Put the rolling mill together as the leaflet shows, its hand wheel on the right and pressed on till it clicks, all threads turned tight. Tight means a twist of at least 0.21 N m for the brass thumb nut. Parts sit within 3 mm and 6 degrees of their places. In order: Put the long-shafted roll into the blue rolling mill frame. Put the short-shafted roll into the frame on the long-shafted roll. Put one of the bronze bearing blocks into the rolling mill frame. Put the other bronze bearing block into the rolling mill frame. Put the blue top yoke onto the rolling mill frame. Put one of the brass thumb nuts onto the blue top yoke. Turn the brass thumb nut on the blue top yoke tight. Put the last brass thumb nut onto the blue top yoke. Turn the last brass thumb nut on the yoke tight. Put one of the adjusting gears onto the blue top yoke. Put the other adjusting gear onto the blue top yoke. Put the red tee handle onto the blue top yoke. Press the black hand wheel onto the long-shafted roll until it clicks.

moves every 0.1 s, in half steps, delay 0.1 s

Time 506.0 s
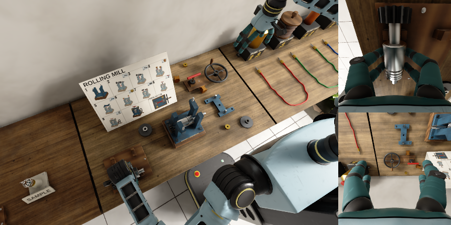C566 R587631388500600500410500457112t519434631i519566631m481566631r481434631e656592359 L461721267500600500456500590035t519525630i519474631m481474631r481526630e509664207

Lt500469485r500455473
Lm500546472
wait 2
L503490499
L503484499
L503470499
L504454499
L509434505
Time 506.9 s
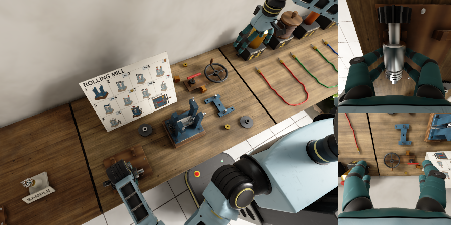C566 R586631388500600500410500457112t519434631i519566631m481566631r481434631e656592359 L461719267501600500456501590035t519525630i519474631m481474631r481525630e510664207

L517410512
L531396527
L547390543
L570392564
L586392578e450470530
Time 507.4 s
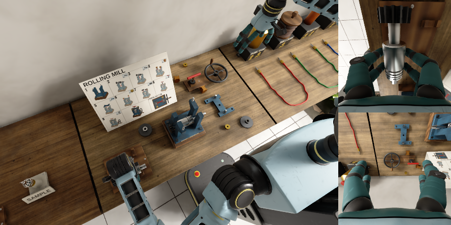C566 R587631388500600500410500457112t519434631i519566631m481566631r481434631e656592359 L467701273500600500456500590035t519525630i519474631m481474631r481525630e506662209

L598392588e436444536
L603392592e426428548
L604394594
L604396594
L606398595
